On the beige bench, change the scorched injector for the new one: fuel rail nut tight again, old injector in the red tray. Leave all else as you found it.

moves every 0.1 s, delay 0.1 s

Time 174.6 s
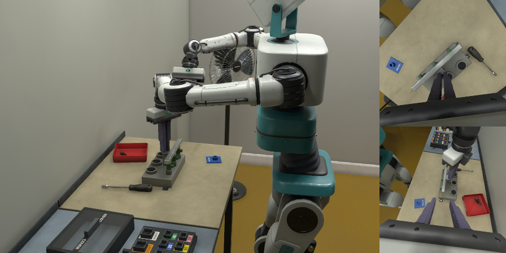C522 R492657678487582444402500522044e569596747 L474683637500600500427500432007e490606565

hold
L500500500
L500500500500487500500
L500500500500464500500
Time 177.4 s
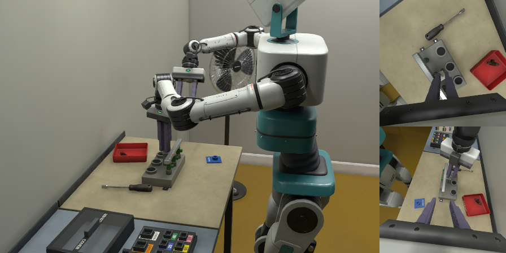C522 R492657678487582444402500522044e569596747 L474683637500600500409500541014e493620565

L500500501500494500500
hold
L500500500500512500500
L500500500500532500500
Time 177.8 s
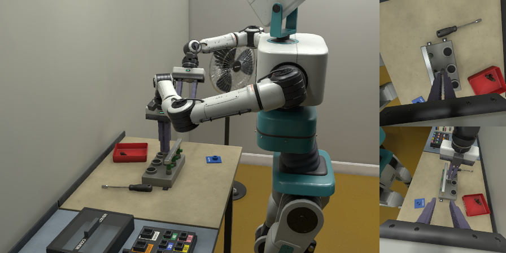C522 R492657678487582444402500522044e569596747 L474683637500600500405500530007e494620565

L500500500500535500500
L500500500500520500500
hold
L499500500
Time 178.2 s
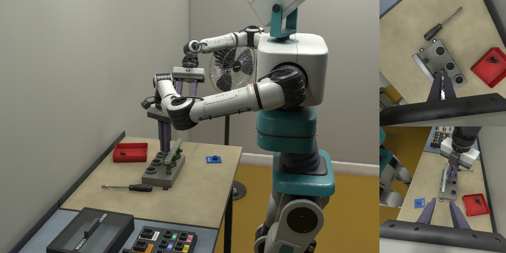C522 R492657678487582444402500522044e569596747 L474683637500600500422500563008e493618565

hold
L499500500500501501510
L499500500500501501507
hold
L500500500500501500500
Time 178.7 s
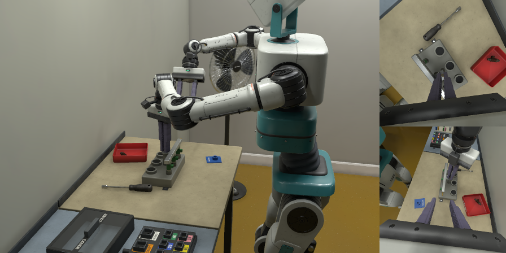C522 R492657678487582444402500522044e569596747 L474683637500600500423500563018e493618565

L500497500
L500493500
L500488500500500500540
L500482500500500500540
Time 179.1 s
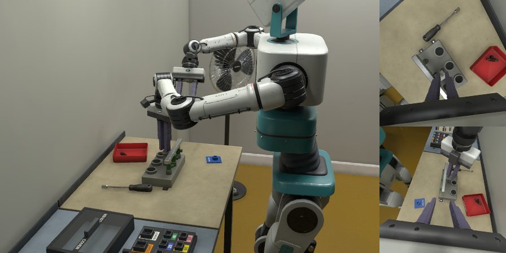C522 R492657678487582444402500522044e569596747 L474681637500600500423500564015e493617565

L502475499500500500540
L505471496500500500540
L510468491500500500540
L517468484499500499520e495484484
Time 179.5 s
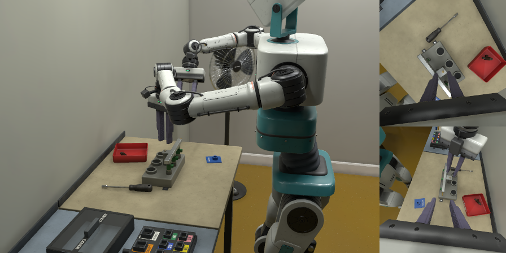C522 R492657678487582444402500522044e569596747 L476670636500600501423499564052e491612562

L519471481e495480480
L518476482e496477480
L514482487e497478486
L509490493e499488492
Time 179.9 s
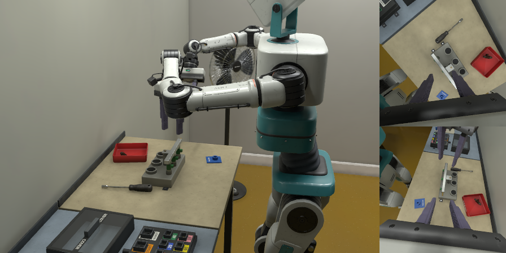C522 R492657678487582444402500522044e569596747 L483658629500600500423500564061e489602554

L505495497e499495497
L502497498e500499497
L501499499500500500500e500500498
L500499500e500498500
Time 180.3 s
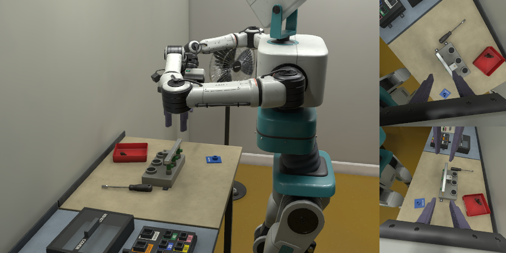C522 R492657678487582444402500522044e569596747 L485655627500600500423500564061e489601553

hold
hold
L500500500
hold
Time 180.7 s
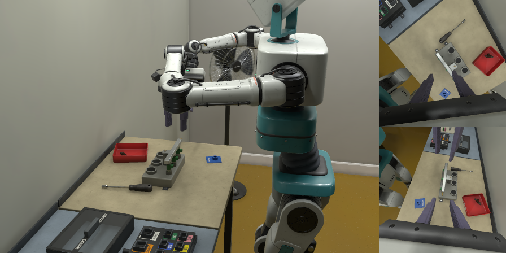C522 R492657678487582444402500522044e569596747 L485655627500600500423500564061e489601553

hold
hold
hold
hold
